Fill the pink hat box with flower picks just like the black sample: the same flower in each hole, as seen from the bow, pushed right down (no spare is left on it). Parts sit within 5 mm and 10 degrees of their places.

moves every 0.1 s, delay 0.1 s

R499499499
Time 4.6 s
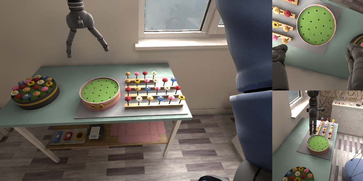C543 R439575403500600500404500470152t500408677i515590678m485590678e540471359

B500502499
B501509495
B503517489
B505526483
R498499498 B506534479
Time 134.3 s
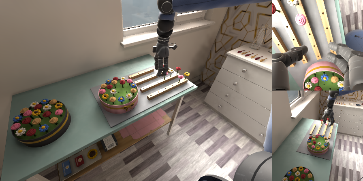C543 R537612413499600500513500401051t500463676i515536678m485536678e624501357

R550500511501516499500e530514484
R551500511501516499500e528514484
R550501511500516499500e526514485
R545506510500516499500e522515488
R538513508500514499500e517515492
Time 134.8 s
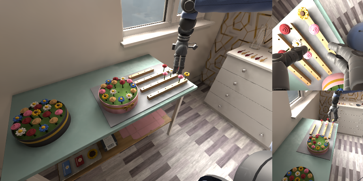C543 R564613420499600500483499401051t500463676i515536678m485536678e641508347

R524517505500511499500
R511518501501508499500
R502511499
hold
R499498499
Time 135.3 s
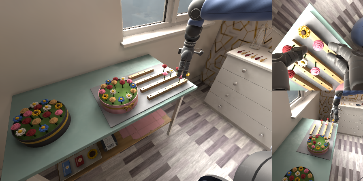C543 R573622422500600500469500405051t500463676i515536678m485536678e647515345

hold
R499500499t500503500i500496500m500496500
R499509498t500511500i500488500m500488500
R500517497
R500515497t500511500i500490500m500490500
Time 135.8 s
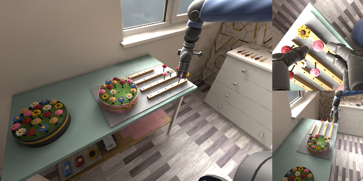C543 R573626422500600500469500405035t500471676i515528678m485528678e647517346

R499506498t500505499i500496499m500496499
Rt500511496i500491497m500492497
Rt500518493i500486495m500487495
Ri500486495
R500497499t500518493i500484495m500486496
R500486499t500518493
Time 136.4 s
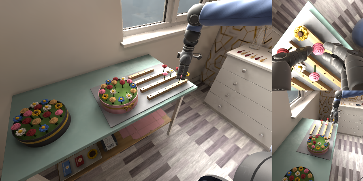C543 R573628422500600500469500405026t500476675i515524677m485523677e647517346

R499473498m500486496e498490497
R497458498e497483495
R494450497e495481496
R484450493e488472498
R472455490t500517494i500486496m500487496e480464500
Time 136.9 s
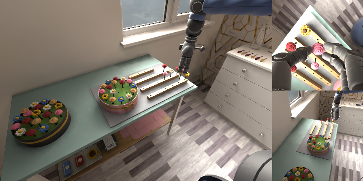C543 R572612421500600501469500405025t500476675i515524677m485523677e647511343

R459469485e476471506
R451484482e476483512
R447494480e475489515
R447498480t500516494m500488496e474491516
R447499479i500487496e473492516
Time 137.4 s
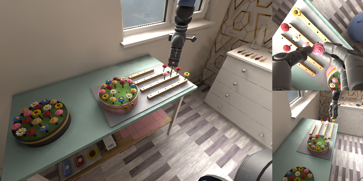C543 R551599414500600501469501405026t500475675i515524677m485523677e635497347

R447498480t500515495e472493517
R447498480e470494517
R445499479e468494517
R446499479e467495517
R446498479e465494516
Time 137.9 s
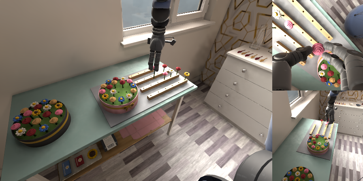C543 R524599403501600500469501405026t500475676i515524677m485523677e618491355

R446499480e464495516
R447499480m500489497e463496515
R448500480e462497514
R452503481e464500513
R466508487e475504512
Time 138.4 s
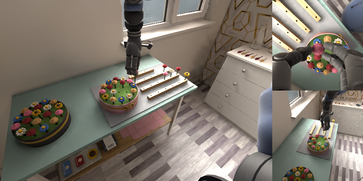C543 R496599393501600500469501405026t500475676i515524677m485523677e596486363

R480513492e486508510
R492509496
Rt500514495i500488496m500490497
R499498499
R499499498500500501500
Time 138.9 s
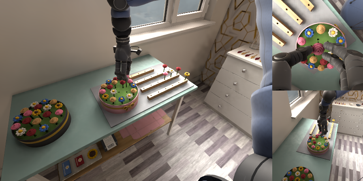C543 R486604389501600500469500405026t500475676i515524677m485523677e588487366

hold
R500501499
R499509500
R498519500
R498522499
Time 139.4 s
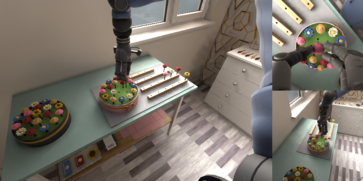C543 R486605390500600500469500405026t500475676i515524677m485523677e588489367

R499519499
R499517499e498510506
R499517498e497508505
R499518498e497511506
R499519499
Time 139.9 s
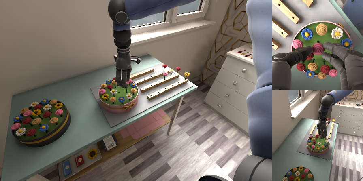C543 R485616390500600500469500405026t500475676i515524677m485523677e586494371

R499512500
hold
R499501498t500515495m500489496
hold
Rt500511496i500490497m500491497
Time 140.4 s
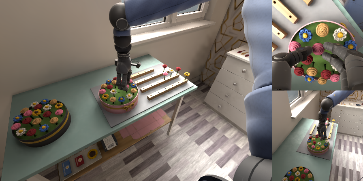C543 R485621390500600500469500405026t500475676i515524677m485523677e585497373

R499500499t500504499i500497499m500497499
Rt500499500i500501500m500501500
Rt500498500i500502500m500502500
R500497499t500497500i500503500m500503500
R500486499t500496500i500504500m500504500
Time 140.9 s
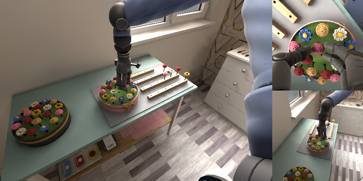C543 R485621390500600500469500405029t500474676i515525677m485524677e585497373

R502475501t500490500i500511500m500512500
R512472511500498500500t500491501i500509501
R525479523500496499500m500508501e520492490
R535489533500495499500e524498491
R538496537500494500500e525504493
